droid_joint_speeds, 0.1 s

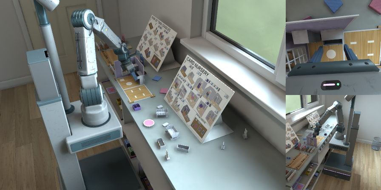R joints -80 16 -39 131 -6 22 49, 385 252 781, 32 0 -95, -1 -100 -1, 64. Torso joints 341. Base. Camera -110 -1229 1710, 29 77 -57, 92 -38 -5

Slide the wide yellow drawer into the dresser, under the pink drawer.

[0.04, -0.01, 0.05, -0.01, 0.04, 0.04, -0.04, 0.41, 0.000, 0.000, 0.000, 0.00]
